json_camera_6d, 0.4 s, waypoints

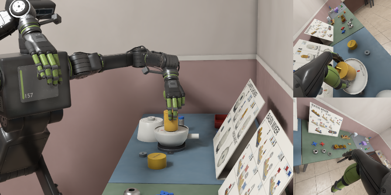R -290 -57 1283, 3 98 22, 63 15 -76, 96, tips 15 -12 123, 21 106 124, 4 106 125, -13 107 122, -28 104 102. L 97 68 1737, 4 97 22, -11 -22 97, 63, tips 15 -8 125, 24 -86 126, 6 -86 125, -9 -40 66, -21 -39 59. Base. Camera 586, -4 -98 -22
{"right": {"position": [-0.290, -0.057, 1.283], "rotation": [0.776, -0.162, 0.609, 0.629, 0.148, -0.763], "gripper": 0.096, "thumb": [0.015, -0.012, 0.123], "index": [0.021, 0.106, 0.124], "middle": [0.004, 0.106, 0.125], "ring": [-0.013, 0.107, 0.122], "little": [-0.028, 0.104, 0.102]}, "left": {"position": [0.097, 0.068, 1.737], "rotation": [-0.993, 0.058, -0.099, -0.109, -0.215, 0.970], "gripper": 0.063, "thumb": [0.015, -0.008, 0.125], "index": [0.024, -0.086, 0.126], "middle": [0.006, -0.086, 0.125], "ring": [-0.009, -0.040, 0.066], "little": [-0.021, -0.039, 0.059]}, "base": [0.000, 0.000, 0.000]}

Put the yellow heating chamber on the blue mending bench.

{"right": {"position": [-0.290, -0.057, 1.283], "rotation": [0.777, -0.163, 0.609, 0.629, 0.147, -0.763], "gripper": 0.096, "thumb": [0.015, -0.012, 0.123], "index": [0.021, 0.106, 0.124], "middle": [0.004, 0.106, 0.125], "ring": [-0.013, 0.107, 0.122], "little": [-0.028, 0.104, 0.102]}, "left": {"position": [0.098, 0.068, 1.737], "rotation": [-0.775, -0.111, 0.623, 0.631, -0.197, 0.750], "gripper": 0.063, "thumb": [0.015, -0.008, 0.125], "index": [0.024, -0.086, 0.126], "middle": [0.006, -0.086, 0.125], "ring": [-0.010, -0.040, 0.066], "little": [-0.021, -0.039, 0.059]}, "base": [0.000, 0.000, 0.000]}
